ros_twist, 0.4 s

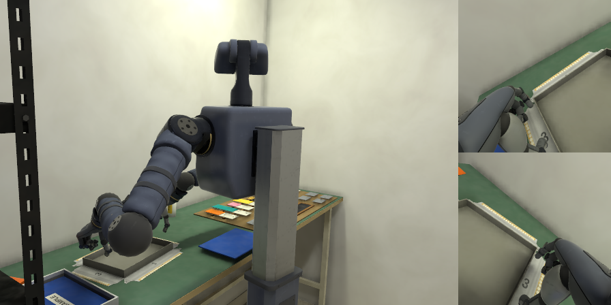R 416 83 67, -5 15 -99, 91 42 1, 49, tips 15 4 122, 15 92 125, 6 43 75, -10 40 66, -22 39 60. L 335 348 70, 4 -15 -99, -97 -25 -1, 39, tips 15 -10 116, 15 -84 116, 6 -43 75, -10 -40 67, -22 -39 60. Base. Camera -765 835 583, 71 -69 -15, -69 -72 3

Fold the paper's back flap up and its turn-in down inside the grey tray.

right_twist: {linear: {x: -0.046, y: 0.066, z: 0.032}, angular: {x: -0.05, y: -0.08, z: 0.64}}
right_gripper: {position: 0.052}
right_thumb: {thumb_x: 0.006, thumb_y: -0.003, thumb_z: 0.002}
right_index: {index_x: 0.000, index_y: 0.000, index_z: 0.000}
right_middle: {middle_x: 0.000, middle_y: 0.000, middle_z: 0.000}
right_ring: {ring_x: 0.000, ring_y: 0.000, ring_z: 0.000}
right_little: {little_x: 0.000, little_y: 0.000, little_z: 0.000}
left_twist: {linear: {x: 0.097, y: -0.047, z: 0.031}, angular: {x: 0.11, y: 0.04, z: -0.63}}
left_gripper: {position: 0.039}
left_thumb: {thumb_x: 0.000, thumb_y: 0.000, thumb_z: 0.000}
left_index: {index_x: 0.000, index_y: 0.000, index_z: 0.000}
left_middle: {middle_x: 0.000, middle_y: 0.000, middle_z: 0.000}
left_ring: {ring_x: 0.000, ring_y: 0.000, ring_z: 0.000}
left_little: {little_x: 0.000, little_y: 0.000, little_z: 0.000}
cmd_vel: {linear: {x: 0.000, y: 0.000}, angular: {z: 0.000}}
